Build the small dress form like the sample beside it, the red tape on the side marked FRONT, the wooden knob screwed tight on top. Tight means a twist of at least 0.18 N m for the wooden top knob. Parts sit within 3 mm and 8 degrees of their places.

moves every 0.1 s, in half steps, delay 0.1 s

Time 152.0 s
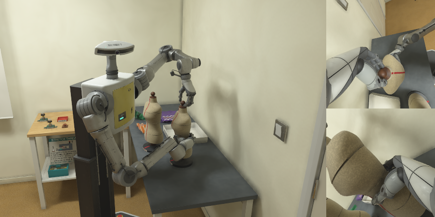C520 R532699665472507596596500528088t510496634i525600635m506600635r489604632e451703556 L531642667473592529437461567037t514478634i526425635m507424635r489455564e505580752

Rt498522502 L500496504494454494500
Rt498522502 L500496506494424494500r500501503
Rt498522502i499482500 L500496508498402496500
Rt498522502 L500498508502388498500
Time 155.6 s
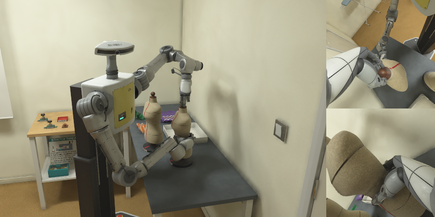C520 R532699665472507596596500528088t510495634i525599635m506600635r489604632e451703556 L531642667502594535506465593029t515473634i525428635m507428635r489457571e506580752

Rt498521502 Li500505500m500505500
Rt498521502 Li500505500m500503500
Rt498521502 Lt501493499i500502499m500503498
Rt498521502 Lt501484497i499506498m499506497r500499498
Rt498521502 Lt502477493i498509496m499510495r500500497
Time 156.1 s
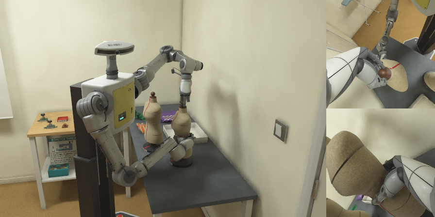C520 R532699665472507596596500528088t510495634i525599635m506600635r489604632e451703556 L531642667502594535506465593026t515474634i526432636m507432636r489457571e506580752

Rt498521502 Lt502478494i498510497r500500497
Rt498521502 Lt502478493i498512496m500512495r500500497
Rt498521502 Lt501479494r500500497
Rt498521502 L494496498500518498500t501478494r500499497
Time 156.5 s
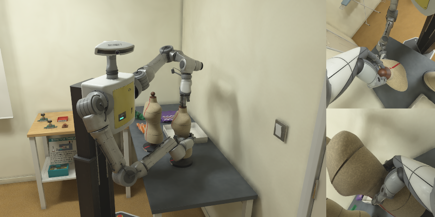C520 R532699665472507596596500528088t510495634i525599635m506600635r489604632e451703556 L531642667502594535507465593023t515471634i526432635m507432635r489457567e506580752

Rt498521502 L492496498500548498500t501478494m499511496r500499497
Rt498521502 L490498500500578500500t501478494r500499497
Rt498521502 L488498502500600502500t501479493r500499497
Rt498521502 L488498504500610500500t501478493
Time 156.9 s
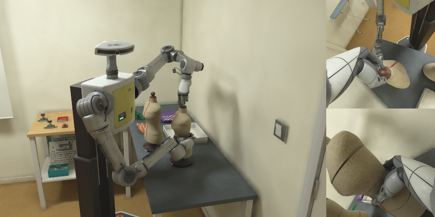C520 R532699665472507596596500528088t510495634i525599635m506600635r489604632e451703556 L530642667513594533534465587023t515471634i526432635m507432635r489455563e508580751

Rt498521502 L488498506500614500500t501479493r500499498
Rt498521502 L490498508500614500500t501479494r500499499
Rt498521502 L492498510500616502500t501479494r500499499e529496475
Rt498521502 L494498510502616502500t501478494i498511497e527494479
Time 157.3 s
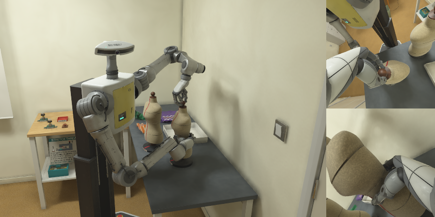C520 R532699665472507596596500528088t510495634i525599635m506600635r489604632e450703556 L530642668533594513586465536022t515471634i526432635m506432635r489454561e514581747

Rt498521502 L496498510502616500500t500478494e524494481
Rt498521502 L498498510500614500500t500478493
Rt498521502 L500498510500614500500t500478493
Rt498521502 L504498508502614500500t500478493
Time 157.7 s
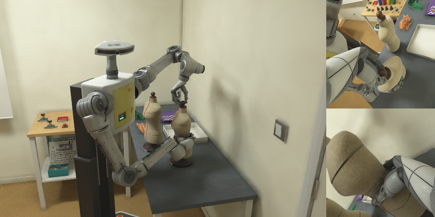C520 R532699665472507596596500528088t510495634i525599635m506600635r489604632e450703556 L530642669532594485585465461023t515471634i525432635m506432635r489454560e518580744

Rt498521502 L504498508502614498500t500478493
Rt498521502 L506498506502614498500t500477493
Rt498521502 L508496504502616500500t500477493e490494504
Rt498521502 L508496502502616500500t500477493i499509497e482494510
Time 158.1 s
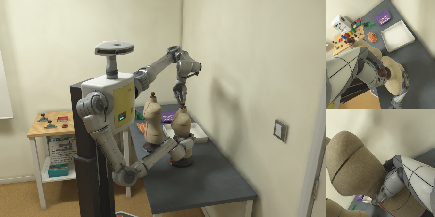C520 R532699665472507596596500528088t510495634i525599635m506600635r489604632e451703556 L530643669511593466530464411023t515472634i525433635m506433635r489454560e518580743

Rt498521502 L508498498500614498500t500477493e474496517
Rt498521502 L508498498500614498500t500477493
Rt498521502 L506496496500614498500t499477493
Rt498520502 L506496492500614498500t499476493m500509496
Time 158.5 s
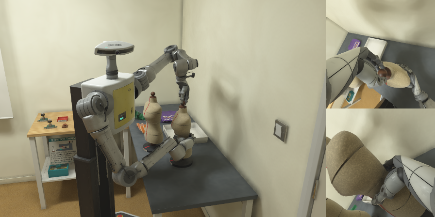C520 R532699665472507596596500528088t510495634i525599635m506600635r489604632e451703556 L531643669482593469455464418023t515472634i526433635m506433635r489454560e513579747

Rt498521502 L504496492498616498500t499476493
Rt498521502 L502496490498616498500t499477493
Rt498521502 L502496490498614498500t499477493
Rt498521502 L500496488498614498500t499477493m500510496
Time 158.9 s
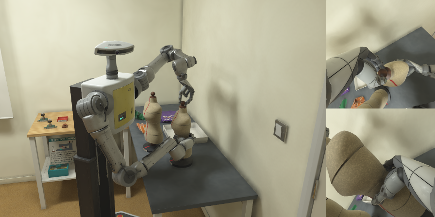C520 R532699665472507596596500528088t510495634i525599635m506600635r489604632e451703556 L531643668465593492410464477023t515471634i526433635m507433635r489454560e507580751

Rt498521502 L498496488496614498500t499477493
Rt498521502 L496496490496606498500t499477493
Rt498521502 L496496492496590498500t499477493
Rt498521502 L496496494498560498500t499477493
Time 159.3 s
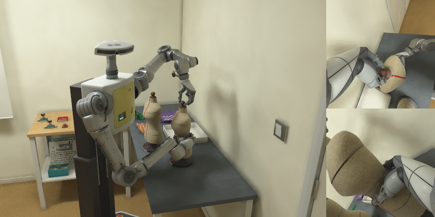C520 R532699665472507596596500528088t509495634i525599635m506600635r489604632e451703556 L531643668469593519420464549022t515471634i526433635m507433635r489454560e502580754

Rt498521502 L498496496498528498500t499477493
Rt498521502 Lt498478493
Rt498521502 Lt498478493
Rt498521502 L496498498500500500500t498478493
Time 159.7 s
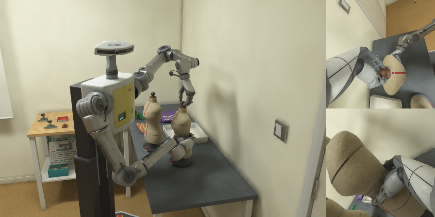C520 R532699665472507596596500528088t509495634i525599635m506600635r489604632e450703556 L531643668476593527437465569022t515471634i526432635m507432636r489454560e502581754

Rt498521502 Lt498478493
Rt498521502 L498498498t498478493
Rt498521502 Lt498478493
Rt498521502 Lt498478493
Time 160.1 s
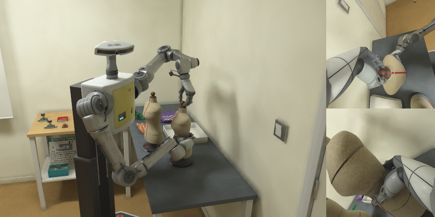C520 R532699665472507596596500528088t509495634i525599635m506599636r489603632e450703556 L531643668476593527437464569022t515471634i526432635m507432636r489454560e502581754

Rt498521502 L496498498500500500500t498478493
Rt498521502 Lt498478493
Rt498521502 Lt498478493
Rt498521502 Lt498478493
Rt498521502 Lt498485496i499507498m500507497
Rt499521502 Lt500497499i500502499m500502499
Rt499521502 Lt500501500i500499500m500499500
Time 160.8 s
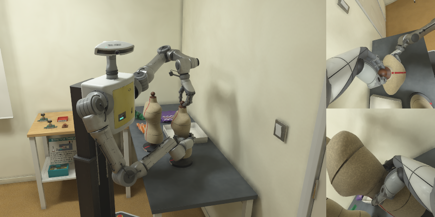C520 R532699665472507596596500528088t509495634i525599635m506599636r489603632e450703556 L531643668476593527437464569023t515471634i526432635m507432636r489454560e502581754

Rt499521502
Rt499521502 Lt500501500i499499500m500499500
Rt499522503m500492500 Li500499500m500499500
Rt499522503 Lt500503500i500496500m500496500
Rt499522503 Lt499505500i500493500m500493500r500502504
Rt499522502 Lt499503500i500495500r500501506
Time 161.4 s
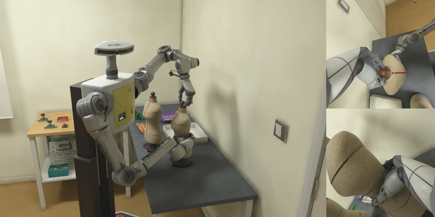C520 R532699665472507596596500528088t509494634i525598636m506599636r489603632e450703556 L531643668476593527437464569031t514475634i526428635m507428636r489454560e502581754

Rt499522502 Lt500501500m500497500r500501507
Rt499522502 L498498500498490500500t500498500r500501506
Rt499522502 L502498500498464498500r500501505
Rt499522502i498483500 L502498502500436498500
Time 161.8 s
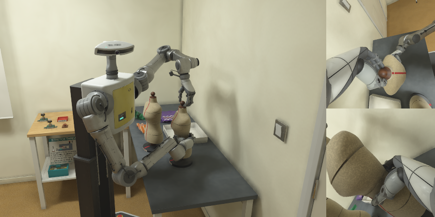C520 R532699665472507596596500528088t509494634i525598636m506599636r489603632e450703556 L531643668475594525433465566036t514476634i526424635m507423636r489456569e502581754

Rt499522502 L502498504502408500500i499500500
Rt499522502i499483500 L502498506502392500500
Rt499522502 L500498506502386500500
Rt499522502 L498498506502386498500t500499500
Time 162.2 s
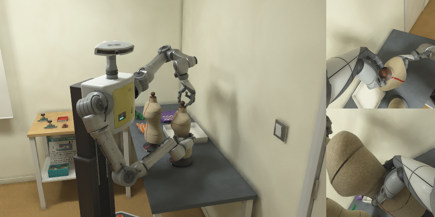C520 R532699665472507596596500528088t509494634i525598636m506599636r489603632e450703556 L532643668465593504407464510036t514476634i525424635m507423636r489456571e503580753

Rt499522502 L496498508502386498500
Rt499522502 L494498508502384500500
Rt499522502 L492498508502384500500t500498500e539498475
Rt499522502 L490498506502386500500t500498500e537496473
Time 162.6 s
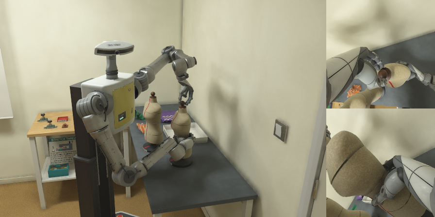C520 R532699665472507596596500528088t509494634i525598636m506599636r489603632e450703556 L532643669473593477429464439036t514476634i525424635m507423636r489456571e510581749

Rt499522503 L488498502502386500500t500497500
Rt499522503 L488498502500384502500
Rt499522503 L488498500500384502500
Rt499522502m500493499 L486498498502386502500
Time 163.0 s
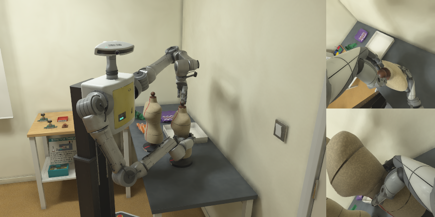C520 R532699665472507596596500528088t509494634i525598636m506598636r489603632e450703556 L531642669498593464497464407034t514474634i525424635m507423636r489456571e517580745

Rt499522502 L486500496502384502500
Rt499522502 L488500494500384500500t500501500e504500498
Rt499522503 L490498492500386500500e496496504
Rt499522503 L490496492500386500500
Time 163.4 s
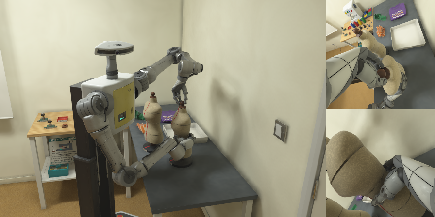C520 R532699665472507596596500528088t509494634i525598636m506598635r489602632e450703556 L530643669525594475566465434034t515474634i525424635m507423636r489456571e519581743

Rt499523503 L490498490500384500500
Rt500522503 L494498490498384500500
Rt500522503 L496498488498384500500
Rt500522503 L498498490498386500500
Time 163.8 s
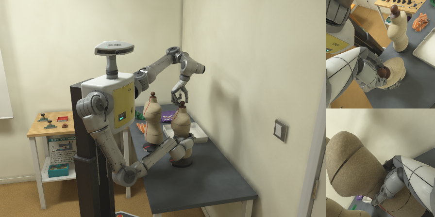C520 R532699665472507596596500528088t509494634i525598636m506598635r489603632e450703556 L530642668535594501593465504035t514475634i525424635m507423636r489456571e517581745

Rt500522503 L500498488498386500500
Rt500522503 L502498490498384500500
Rt500522503 L504498490498384498500
Rt500522503 L504498492498390498500
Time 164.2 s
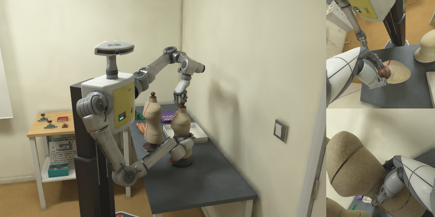C520 R532699665472507596596500528088t509494634i525598636m506598635r489603632e450703556 L530643668523594527561465571035t514475634i525424635m507423636r489456571e512582749

Rt500522503 L504498494498404498500
Rt500522503 L504498496498426500500
Rt500522503 L500498498498460500500
Rt500522503
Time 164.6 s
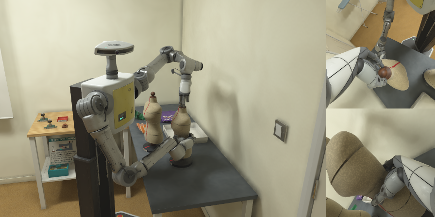C520 R532699665472507596596500528088t509494634i525598636m506598635r489603632e451703556 L530643667503594535508465593035t514475634i525424635m507423636r489456571e506581752

Rt500522503
Rt500522503 L498496498500500498500
Rt500522503
Rt500522503
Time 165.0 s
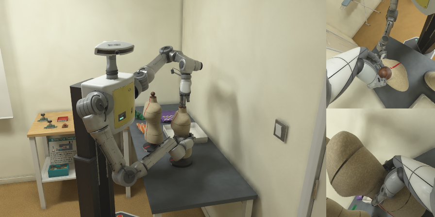C520 R532699665472507596596500528089t509494634i525598636m506598635r489603632e451703556 L530643667503594535506465594035t514475634i525424635m507423636r489456571e505581752

Rt500522503 Lt500498500i500502500m500504500
Rt500522503 Lt501495500i500505500m500506499
Rt500522503 Lm500506499
Rt500522503 Lt500501500i500505500m500506500
Rt500522503 Lt500501500i500505500m500505500
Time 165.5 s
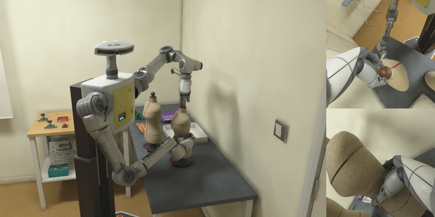C520 R532699665472507596596500528089t509494634i525598636m506598635r489603632e451703556 L531642667503594535506465594028t515472634i525428635m507429635r489456571e505581752

Rt500522503 Li500501500m500505500
Rt500522503 Lt501492499i500503499m499502499
Rt500522503 Lt502483496i499507498m499505497r500500497
Rt500522503 Lt502479494i499509497m499507496
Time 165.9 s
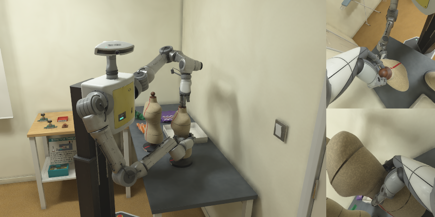C520 R532699665472507596596500528089t509494634i525598636m506598635r489603632e450703556 L531642667503594535506465594025t515472634i526430635m507432636r489456571e505581752

Rt500523503 Lt501484496i499508498m500506497r500500497
Rt500523503 L496498498t501483495i499510497m500507497r500500497
Rt501523503 Lt501482495m500508497r500500497
Rt501522503 L494498498500510500500t501480495i498511497m500509497r500499497
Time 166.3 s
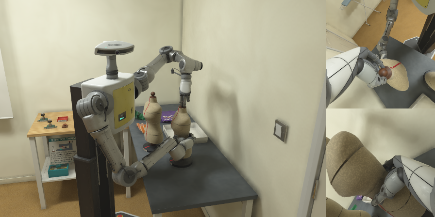C520 R532699665472507596596500528088t509494634i525598636m506598635r489603632e450703556 L531643667503594535506465594023t515471634i526431635m507433635r489456566e505581752

Rt501522503 L492498500500536500500t502477493i498512496m500510496r500499497
Rt501522503 L490498500500564500500t502477493r500499497
Rt501523503 L488498502500592500500t501478493i498513496r500499497
Rt501523503 L488498506500608500500t501478493e530498481
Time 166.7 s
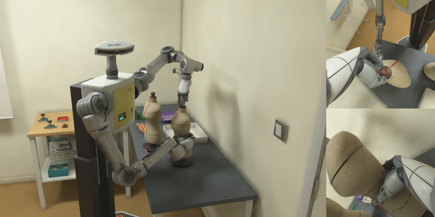C520 R532699665472507596596500528088t509494634i525598636m506598635r489603632e450703556 L530643667514594532535465587022t515470634i526431635m507433635r489455562e507582751

Rt501522503 L488500508502614500500t501478493r500499498e532496481
Rt501522503 L490500510502616500500t501478494e533498479
Rt501522503 L492498512502614500500t501478494e531502479
Rt501522503 L496498512502614500500t501478494e531502479
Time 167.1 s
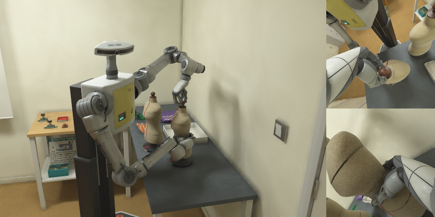C520 R532699665472507596596500528088t509494634i525598636m506599635r489603632e450703556 L530642667533594512587465534022t515470634i526430635m507433635r489454560e513581748

Rt501522503 L498500512502616500500t501478493e528500481
Rt501522503 L502500512502616500500t501478493
Rt501522503 L504500510502614500500t501478493
Rt501522503 L508500510502614500500t501478493
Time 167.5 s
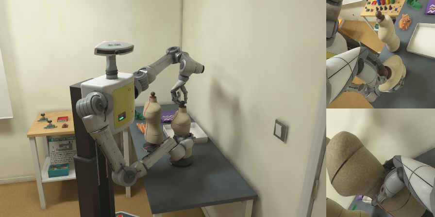C520 R532699665472507596596500528088t509494634i525599636m506599635r489603632e450703557 L529642668531593483585464460022t515470634i526430636m507433635r489454560e518581744

Rt501521502i499482500 L510500508502616500500t501478493
Rt501521502 L510500506502616498500t501478493
Rt501521502 L510500504502614498500t501478493e494494502
Rt501521503 L512500502502614498500t501478493e488492506
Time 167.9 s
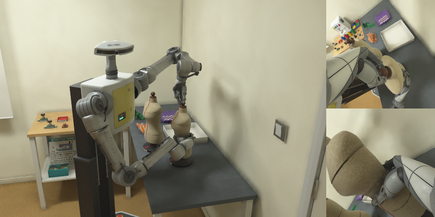C520 R532699665472507596596500528088t509495634i525599636m506599635r489603632e451703557 L530642669509593465528464411022t515470634i526431635m507433635r489454560e519582744

Rt501521503 L512500498502614498500t501477493e482492512
Rt501521503 L512500496500614498500t501477493
Rt501521502 L512498494500614496500t501477492i498512496m499509496
Rt501521502 L512498492500616496500t500477492
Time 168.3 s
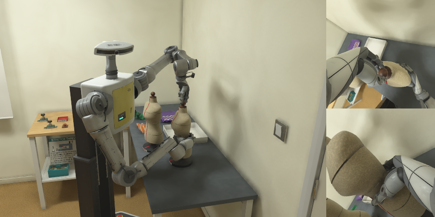C520 R532699665472507596596500528088t509495634i525599636m506599635r489603632e451703556 L530643669480593470455464419022t515471634i526431635m507433635r489454560e515580746

Rt501521502 L510500488500616496500t500477492
Rt501521503 L506498488500614498500t500476493
Rt501521503 L504498486498614498500t500476493
Rt501522503 L502498486498616498500t500476493
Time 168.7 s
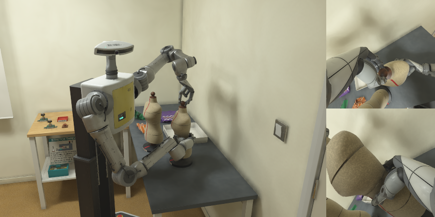C520 R532699665472507596596500528088t509494634i525598636m506599635r489603632e451703556 L531643669464593493409464478022t515471634i525432635m506434634r489454560e508580750

Rt501522503i499483500 L500498486498616498500t500476493m500507497
Rt501522503 L496498486498610498500t500475493
Rt501522503 L496496488496596498500t500475493
Rt501522503 L496496490496574498500t500476492
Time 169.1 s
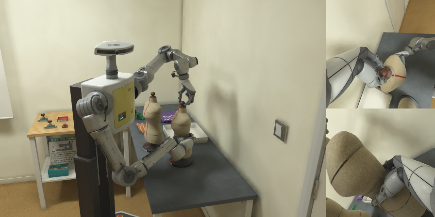C520 R532699665472507596596500528088t509494634i525598636m506599635r489603632e451703556 L531643668470593521421464549022t515471634i525432635m506434634r489454560e504581753

Rt501522503 L496498494498540498500t500476492
Rt501522503 Lt500476492
Rt501522503m499493500 Lt499476492
Rt501522503 Lt499476493
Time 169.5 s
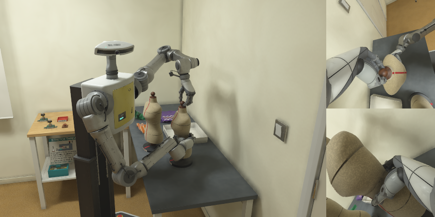C520 R532699665472507596596500528088t509494634i525598636m506599635r489603632e450703556 L531643668477593527436464568022t515471634i525432635m506434635r489454560e503581754

Rt501522503 L496498498500500500500t499476493
Rt501522503 Lt499476492
Rt501522503 Lt499476492
Rt501522503m500493500 Lt499476492
Rt501522503 L496498498500500500500t499476493
Rt501522503 Lt498477493
Rt501522503 Lt498477493
Rt501522503 Lt498477493
Rt501522503 Lt498480494i499510497m500506498
Rt501522503 Lt499492498i499504499m500503499
Rt501522503 Lt500501500i499500500m500499500
Rt501522503 Li500499500
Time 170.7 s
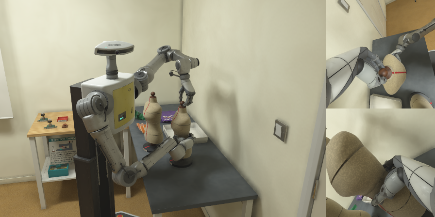C520 R532699665472507596596500528088t509494634i525598636m506599636r489603632e450703556 L531643668476593527437464568024t515472634i525431635m506433635r489454560e502581754

Rt501522503
Rt501522503 Lt500500499i500499500m500499500
Rt501522503 Lt500501500i500498500m500498500
Rt501522503 Lt499504500i500495500m500493500r500501502
Rt501522503 Lm500492500r500501506
Rt501522503 Lt500501500r500501506
Rt501522503 L498498500500498500500t500499500m501498500r500501506
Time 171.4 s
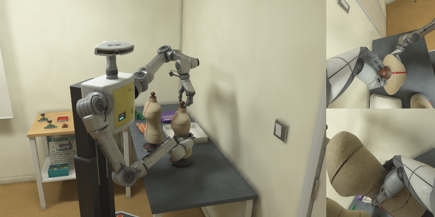C520 R532699665472507596596500528088t509494634i525598636m506599636r489603632e450703556 L531643668476593527437464568034t514476634i526425635m506426635r489455563e502581754

Rt501522503r499498500 L500498500498476500500i500499500r500501505
Rt501522503 L502498500498446500500r500501504
Rt501522503 L502498502500418500500
Rt501522503 L502498504500398500500
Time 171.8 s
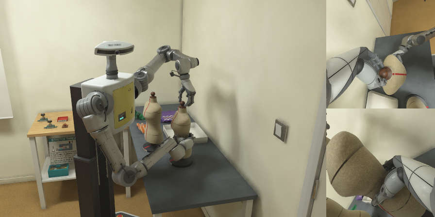C520 R532699665472507596596500528088t509494634i525598636m506599636r489602632e450703556 L531643668471593522426464556035t514475634i526424635m507424635r489456570e502581754

Rt501522503 L500498506500388498500r500500501
Rt501522503 L498498508500384498500t500499500
Rt501522503 L496498506502386500500t500498500
Rt501522503r500498500 L496498506502384500500
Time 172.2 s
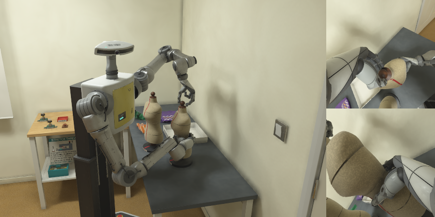C520 R532699665472507596596500528088t509494634i525598636m506599636r488602632e451703556 L532643668465593495407464489036t514476634i526424635m507424635r489456571e505581752

Rt501522503 L494498506502384500500
Rt501522503 L490498506502386500500t500498500e539500475
Rt501522503 L488498506502386502500t500497500
Rt501522503 L488498502502386502500
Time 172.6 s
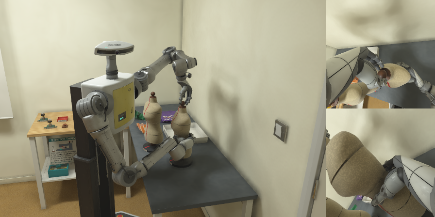C520 R532699665472507596596500528088t509494634i525598636m506598636r489602632e450703556 L532643669479593471445464425036t514476634i526424635m507424635r489456571e513582748

Rt501522503 L488500500502384502500
Rt501522503 L488500500502384500500
Rt501522503 L486498498500386500500
Rt501522503 L486498496500386500500t500500499
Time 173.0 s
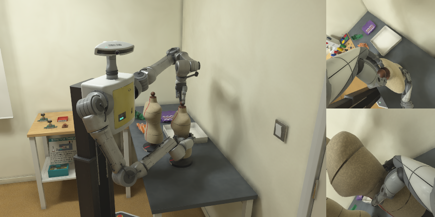C520 R532699665472507596596500528088t509494634i525598636m506598636r489602632e450703556 L531643669507593465518464408034t515474634i526424635m507424635r489456571e519583744

Rt501522503 L488498492500384502500t500501500e502496498
Rt501522503 L490500490500384502500e496496502
Rt501522503 L492498490500386500500
Rt501522503 L492498490498386500500
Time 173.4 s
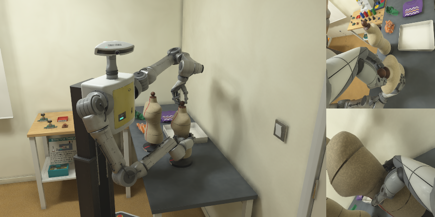C520 R532699665472507596596500528088t509494634i525598636m506598636r489602632e450703556 L530643669530593481579464451034t514474634i526424635m507424635r489456571e520582743

Rt501522503 L494498490498384500500
Rt501522503 L496498490498384500500
Rt501522503 L500498488498384500500
Rt501522503 L502498488498386500500
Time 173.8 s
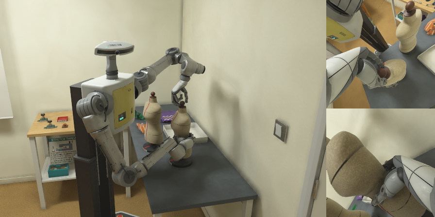C520 R532699665472507596596500528088t509494634i525598636m506598636r489602632e450703556 L530643668535593510590464524034t514475634i526424635m507424635r489456571e516583746

Rt501522503 L504498490498386500500
Rt501522503 L506498492498386498500
Rt501522503 L506498494500396498500
Rt501522503 L504498496500414498500
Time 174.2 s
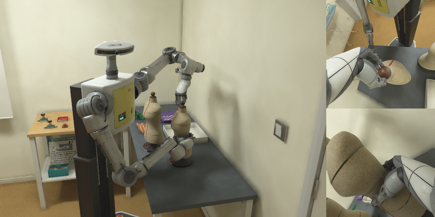C520 R532699665472507596596500528088t509494634i525598636m506598636r489602632e450703556 L530643667516593532544464582034t514474634i526424635m507424635r489456571e510582750

Rt501522503 L502498496498446498500
Rt501522503 L498498498
Rt501522503
Rt501522503 L498498498500500500500
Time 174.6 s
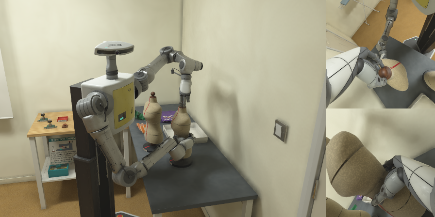C520 R532699665472507596596500528088t509494634i525598636m506598636r489602632e450703556 L530643667503593536506464593034t514475634i526424635m507424635r489456571e506582752

Rt501522503 L498498498
Rt501522503 Lt500498500i500501500
Rt501522503 Lt501495500i500505500m500504500
Rt501522503 Lt501495500
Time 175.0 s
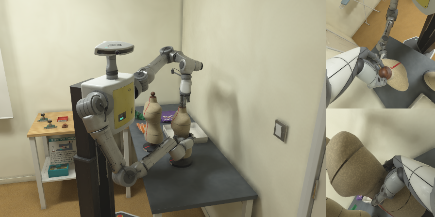C520 R532699665472507596596500528088t509494634i525598636m506598636r489602632e450703556 L531643667502593536506464593034t514474634i526424635m507424635r489456571e506582752

Rt501522503 Lt500499500i500505500m500504500
Rt500522503 L496498498i500505500m500504500
Rt500522503 Li500505500m500504501
Rt500522503 Li500500499m500504501
